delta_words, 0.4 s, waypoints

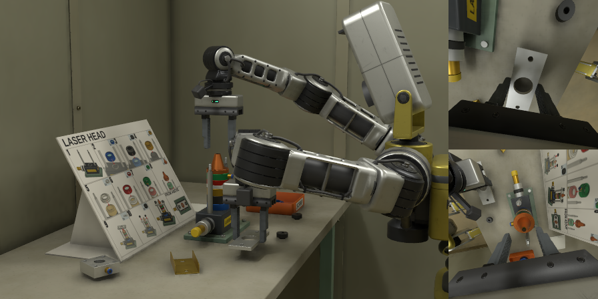R -13 218 1585, 0 100 0, -94 0 35, 52. L 56 401 1411, 1 100 0, 94 -1 -34, 52. Base. Camera 441, 0 14 99, 100 0 0

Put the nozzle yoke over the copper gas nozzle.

R right 64 down 7 away 41 ccw 4 close 8 L up 3 away 3 close 10 B500500500
